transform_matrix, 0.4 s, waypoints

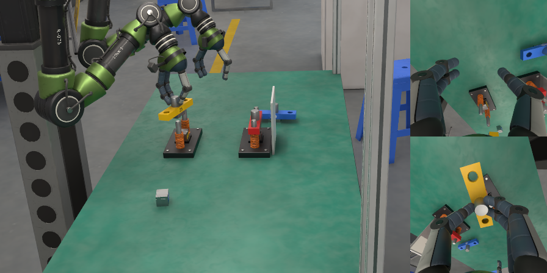R 310 -64 177, 0 -1 -100, -88 47 0, 14, tips 0 -14 145, 12 17 147, -12 17 146. L 363 260 142, 0 0 -100, 91 -42 0, 70, tips 0 44 145, 12 -43 147, -12 -43 147. Base. Camera 717 -1691 794, -18 90 -40, 98 17 -7
right matrix: -0.474 -0.880 0.000 0.310 -0.880 0.474 -0.006 -0.064 0.005 -0.003 -1.000 0.177; gripper: 0.014; thumb: 0.000 -0.014 0.145; index: 0.012 0.017 0.147; middle: -0.012 0.017 0.146
left matrix: 0.418 0.909 0.002 0.363 0.909 -0.418 0.003 0.260 0.003 0.000 -1.000 0.142; gripper: 0.070; thumb: 0.000 0.044 0.145; index: 0.012 -0.043 0.147; middle: -0.012 -0.043 0.147
base: 0.000 0.000 0.000

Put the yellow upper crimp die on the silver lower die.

right matrix: -0.150 -0.989 0.002 0.307 -0.989 0.150 -0.002 0.007 0.001 -0.002 -1.000 0.163; gripper: 0.000; thumb: 0.000 0.011 0.131; index: 0.012 -0.007 0.136; middle: -0.012 -0.004 0.138
left matrix: 0.418 0.909 0.002 0.363 0.909 -0.418 0.002 0.261 0.003 0.001 -1.000 0.142
